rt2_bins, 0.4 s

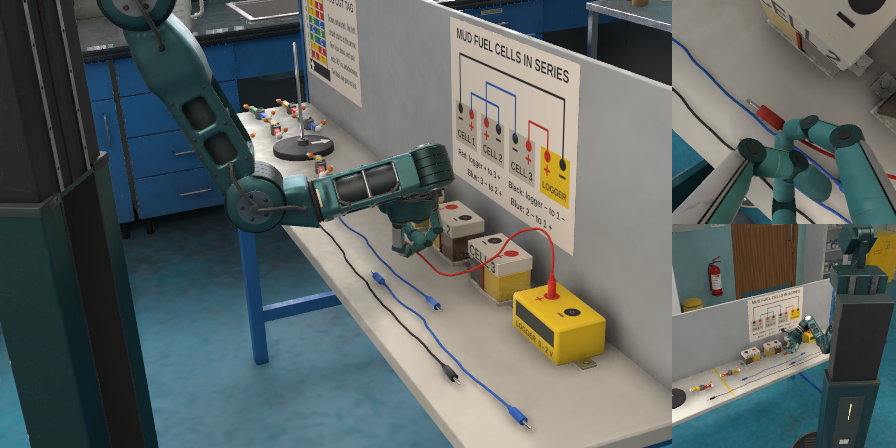R 404 241 58, -2 37 -93, 64 -71 -30, 12, tips 0 28 104, 7 4 149, -6 4 149. Base. Camera 603 -1206 743, -20 89 -40, 98 19 -7

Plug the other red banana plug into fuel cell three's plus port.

0 157 119 171 111 42 155 234 128 128 128 128 128 128 128 128 128 128 128 128
